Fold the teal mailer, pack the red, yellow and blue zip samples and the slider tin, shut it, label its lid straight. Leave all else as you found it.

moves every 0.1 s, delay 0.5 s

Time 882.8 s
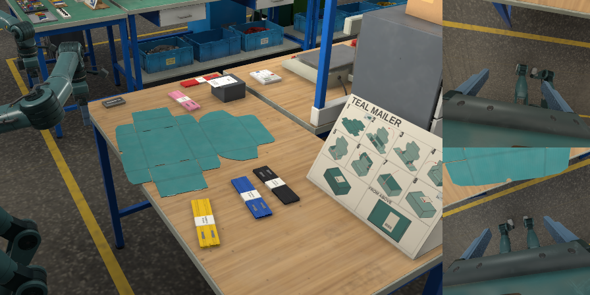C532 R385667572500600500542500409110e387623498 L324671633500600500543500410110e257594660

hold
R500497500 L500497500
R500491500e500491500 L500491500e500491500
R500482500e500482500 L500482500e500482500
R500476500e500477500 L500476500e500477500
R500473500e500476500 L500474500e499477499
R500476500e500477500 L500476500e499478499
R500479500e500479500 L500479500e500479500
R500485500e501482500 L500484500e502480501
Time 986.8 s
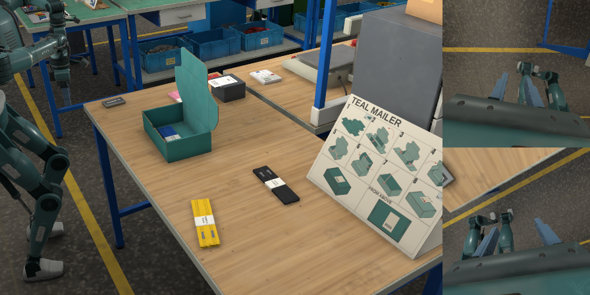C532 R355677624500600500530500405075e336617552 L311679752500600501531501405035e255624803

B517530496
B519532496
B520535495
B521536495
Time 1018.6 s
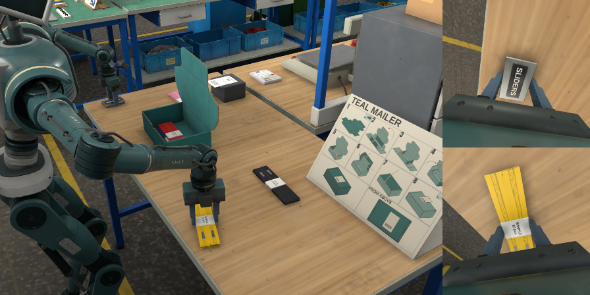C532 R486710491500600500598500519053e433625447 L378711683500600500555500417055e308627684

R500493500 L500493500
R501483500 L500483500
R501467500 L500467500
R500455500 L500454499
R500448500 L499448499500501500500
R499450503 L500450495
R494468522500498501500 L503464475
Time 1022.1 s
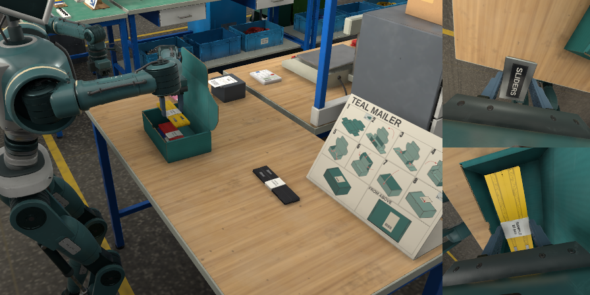C532 R453682606500600500589500545053e458617532 L382679646500600500555500417055e318623686

R500529500
R500521500
R500511500
R500504500
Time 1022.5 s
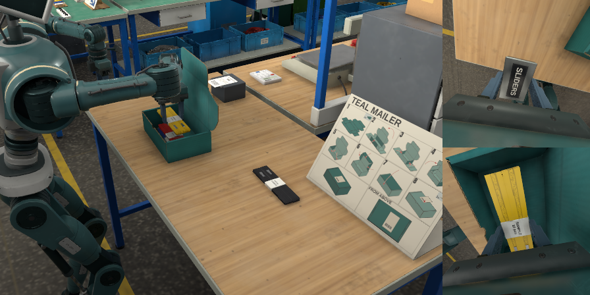C532 R453693606500600500589501545053e458622533 L382679646500600500555500417055e318623686

hold
hold
R500500500500500500522
hold
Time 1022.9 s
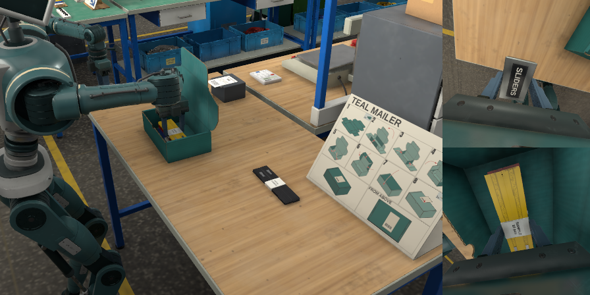C532 R453703606500600500589500545053e458627534 L382679646500600500555500417055e318624686

hold
hold
hold
hold
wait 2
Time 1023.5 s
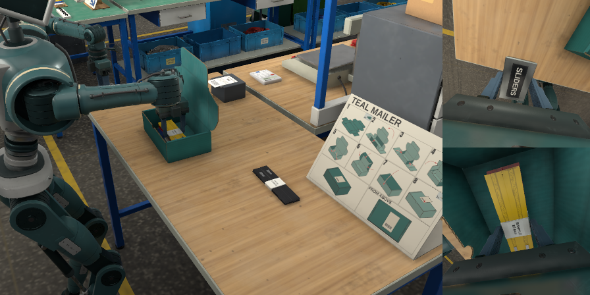C532 R453703606500600500589500545067e458627534 L382679646500600500555500417055e318624686

R500497499 L510501494500507500500
R500490499 L528502483500520500500
R501479500 L542502474501529500500e565500503
R501468500 L547503471501532500500e569499498
R500461500 L546503471500533499500e564499492
R500460500 L545503472500533499500
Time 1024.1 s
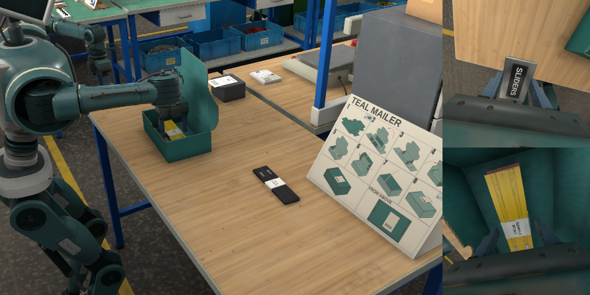C532 R453703606500600500589500545075e458627534 L382679646500600500554500416055e320624687

R499468489 L546502472500532499500
R497482468 L547503471500532499500
R496493451 L546503471500532499500
R495496446e507493448 L546502471500533499500
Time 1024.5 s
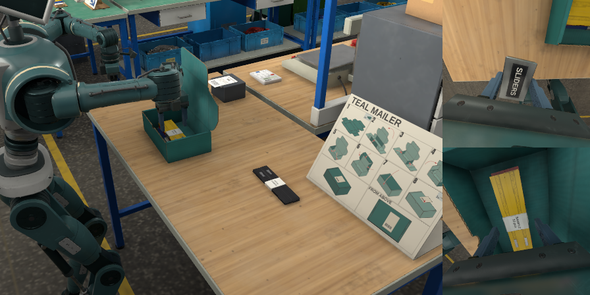C532 R454693606500600500589500545075e458620532 L400680636499600500516500401055e348624686

R494497447e503493449 L546502473500533499500
R494498447e499493450 L546503473500532499500
R495497447e496498448 L545503473500532499500
R495497447e492498448 L546503472500532499500
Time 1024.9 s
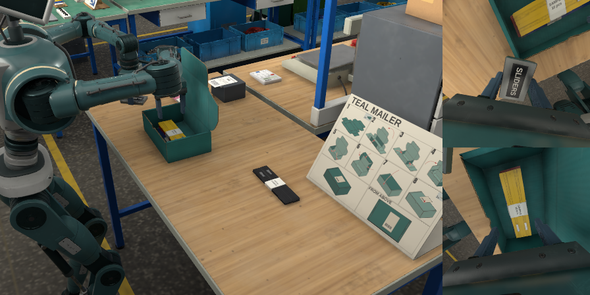C532 R453681597500600500589500546075e461615520 L419682624500600500468500405055e371626678

R494497447e488500447 L536502478501525499500
R494497447 L518501490501513499500
R494496447
R494497448
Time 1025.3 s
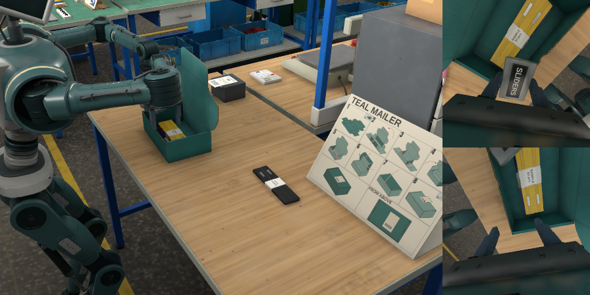C532 R450680574500600500589500546075e461613498 L439683611499600500428499431055e389626664

R494497447 L500500501
R495497446
R496497459
R497499480
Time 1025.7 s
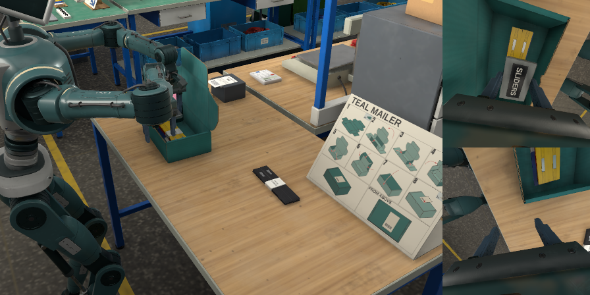C532 R448679552500600501589500545075e454614475 L451684604500600501411500455055e396626656

hold
hold
hold
L500515500
